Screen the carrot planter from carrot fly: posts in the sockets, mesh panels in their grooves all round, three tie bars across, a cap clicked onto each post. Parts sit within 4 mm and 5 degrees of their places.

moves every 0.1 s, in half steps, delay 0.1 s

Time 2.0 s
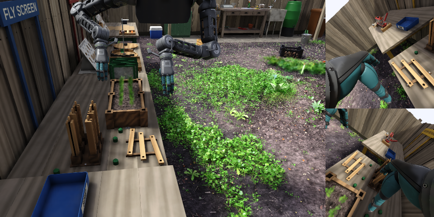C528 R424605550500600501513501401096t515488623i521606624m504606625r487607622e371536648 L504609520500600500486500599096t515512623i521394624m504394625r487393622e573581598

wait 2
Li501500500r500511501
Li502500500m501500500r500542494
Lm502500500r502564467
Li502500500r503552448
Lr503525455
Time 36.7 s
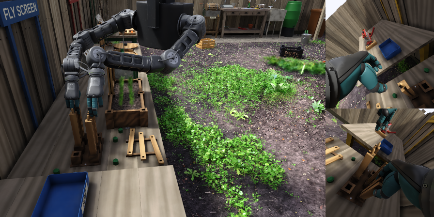C528 R394635505500600500512500401027t515524625i524564626m506567625r490540566e379573617 L432612463500600500486500599050t515486624i523421626m507421625r490460566e508579530

Rt500500499i500498499m500495500
Ri499499499m500495500
Rt501509498i499493498m500498499
Rt502521495i498488497m500495497r500500498
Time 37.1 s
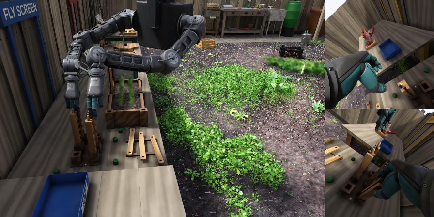C528 R394635505500600500512500401025t515522624i524562626m506563626r490540566e379573617 L432612463500600500486500599050t515486624i523421626m507421625r490460566e508579530

R500496500t503531491i498484495m500490495r500500497
R500474500t503532490i497483494m499488494e493484499
R500450500t503530490r500500497e488472499
R499428498r500500497
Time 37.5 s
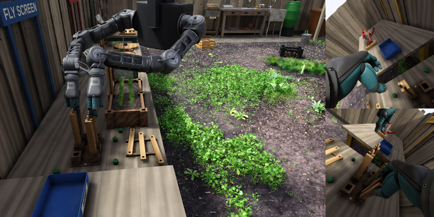C528 R394631505500600500512500401022t514526624i525562626m506564625r490540562e378571617 L432612463500600500486500599050t515486624i523421626m507421625r490460566e508579530

R500422500
R502424504500496500500t504530490r500501497
R506436511500490500500
R512460519500480500500
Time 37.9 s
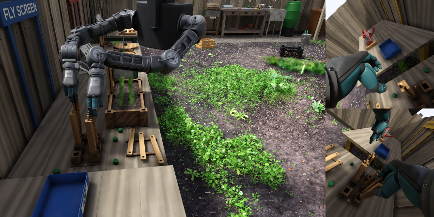C528 R394616506500600500515500401022t514525625i525562626m506563625r490541559e376565618 L432612463500600500486500599050t515486624i523421626m507421625r490460566e508579530

R518478526500472500500r500501498
R523490531502466499500
R527490534502462499500
R525490534500460500500r500501498
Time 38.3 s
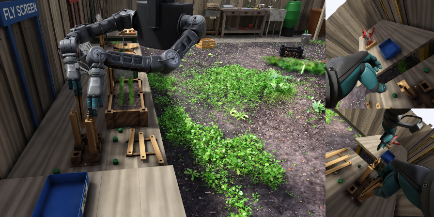C528 R399613511500600500536500407022t514525625i525562626m506563625r490542557e374565621 L432612463500600500486500599050t515486624i523421626m507421625r490460566e508579530

R526490536500460500500
R526490536500460500500e493496513
R526492536502460499500 L498502501
R523490535502460499500 L487508509
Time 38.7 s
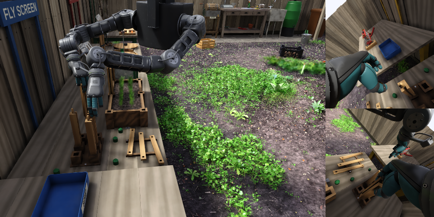C528 R404611518500600500560500420022t514525625i525562626m506563625r490543555e373565624 L432612463500600500486500599050t515486624i523421626m507421625r490460566e508579530

R526490536500460500500t505530490 L472516519
R526490536500460500500 L458522529
R526490536501460502500 L453524531e466488518
R525490534503460501500 L459522526e473482509
